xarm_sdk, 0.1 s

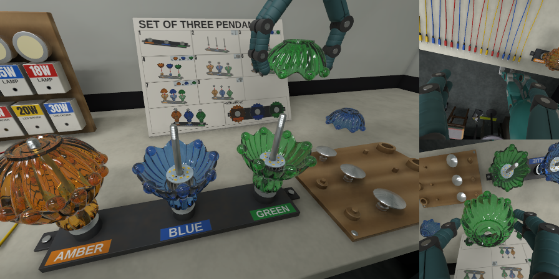R 432 -239 198, 0 -1 -100, 16 99 -1, 91, tips 0 -59 145, 12 49 147, -12 50 147. L 335 372 292, 0 0 -100, 7 -100 0, 126, tips 0 75 145, 12 -74 147, -12 -74 147. Base. Head -18 32. Camera 193 -28 242, 80 -26 -53, -31 -95 0
right.set_servo_cartesian([431.9, -239.4, 198.4, -179.7, 0.0, 170.6])
right.set_gripper_position(614)
right.move_thumb(0.0, -58.7, 145.4)
right.move_index(11.5, 49.3, 146.9)
right.move_middle(-11.5, 49.6, 146.8)
left.set_servo_cartesian([335.2, 371.5, 292.1, 180.0, 0.2, 4.0])
left.set_gripper_position(850)
left.move_thumb(0.0, 75.1, 145.4)
left.move_index(11.5, -74.1, 146.5)
left.move_middle(-11.5, -74.1, 146.5)
base.move(0.0, 0.0, 0.0)
head.move(-17.9, 32.3)

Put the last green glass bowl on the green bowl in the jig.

right.set_servo_cartesian([391.6, -204.4, 193.4, -179.8, -0.5, 185.1])
right.set_gripper_position(515)
right.move_thumb(0.0, -44.2, 146.7)
right.move_index(11.5, 36.2, 146.7)
right.move_middle(-11.5, 38.8, 147.0)
left.set_servo_cartesian([335.2, 371.8, 292.1, 180.0, 0.1, 4.0])
base.move(0.0, 0.2, 0.0)
